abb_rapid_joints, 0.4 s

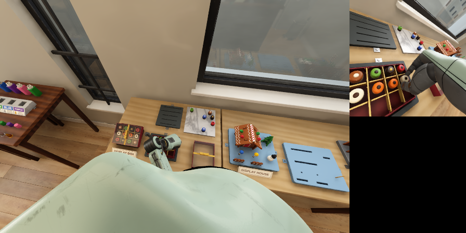R joints -70 -7 108 -36 -93 76, 318 304 50, 0 1 -100, 98 -19 -1, 12, tips 21 34 149, 21 77 150, 8 53 80, -13 50 71. Torso joints 747. Base. Head 44 56. Camera 81 49 915, 40 39 -83, 69 -72 0
MoveAbsJ [-69.5,-7.4,108.3,-36.1,-92.7,76.1], vmax, fine, tool0;
g_MoveTo 11.8;
Set_thumb [20.6,34.0,148.6];
Set_index [21.0,76.7,150.1];
Set_middle [8.0,53.1,79.9];
Set_ring [-13.4,50.0,71.2];
Set_torso [747.3];
Set_base [0.0,0.0,0.0];
Set_head [44.0,56.1];

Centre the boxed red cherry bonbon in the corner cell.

g_MoveTo 15.8;
Set_thumb [20.0,31.5,148.6];
Set_index [21.0,79.4,150.1];
Set_middle [8.0,53.1,81.8];
Set_ring [-13.4,49.5,73.7];
Set_head [43.8,56.1];
